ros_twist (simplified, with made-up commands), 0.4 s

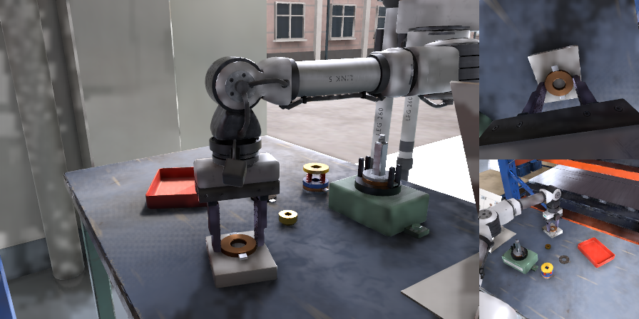R 900 -70 36, 1 0 -100, 80 -59 0, 53. Base. Camera 1257 249 311, -72 -63 -30, -65 76 -3

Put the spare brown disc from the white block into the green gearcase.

twist: {linear: {x: -0.009, y: 0.002, z: 0.146}, angular: {x: 0.00, y: 0.00, z: 0.10}}
gripper: {position: 0.048}
cmd_vel: {linear: {x: 0.000, y: 0.000}, angular: {z: 0.000}}
